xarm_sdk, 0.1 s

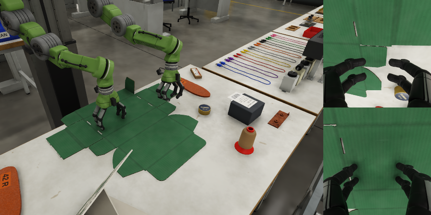R 570 -68 17, 1 1 -100, 0 100 1, 89, tips 18 -53 147, 18 52 147, -18 53 147, -18 -55 146. L 668 213 43, 19 -19 -96, 4 98 -18, 46, tips 18 31 131, 18 -31 131, -18 -31 131, -18 31 130. Base. Camera 1258 -470 663, -55 58 -60, 71 70 3
right.set_servo_cartesian([570.2, -68.4, 17.1, 179.6, 0.6, -179.9])
right.set_gripper_position(598)
right.move_thumb(18.5, -53.0, 146.6)
right.move_index(18.4, 51.7, 146.7)
right.move_middle(-18.4, 53.2, 146.6)
right.move_ring(-18.4, -54.8, 146.3)
left.set_servo_cartesian([667.7, 212.9, 42.8, -169.2, 11.1, 179.9])
left.set_gripper_position(309)
left.move_thumb(18.4, 30.9, 130.7)
left.move_index(18.4, -30.9, 130.7)
left.move_middle(-18.4, -31.0, 130.6)
left.move_ring(-18.4, 31.0, 130.4)
base.move(0.0, 0.0, 0.0)

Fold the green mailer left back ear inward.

right.set_servo_cartesian([568.0, -69.9, -0.3, 180.1, 0.1, -179.8])
right.set_gripper_position(623)
right.move_thumb(18.4, -52.3, 146.3)
right.move_index(18.4, 56.3, 147.7)
right.move_middle(-18.4, 53.1, 146.8)
right.move_ring(-18.4, -46.0, 148.3)
left.set_servo_cartesian([671.0, 213.4, 17.3, -168.1, 11.0, 180.2])
left.set_gripper_position(308)
left.move_thumb(18.4, 30.6, 130.5)
left.move_index(18.4, -31.2, 130.8)
left.move_middle(-18.4, -30.5, 130.8)
left.move_ring(-18.4, 31.4, 130.3)
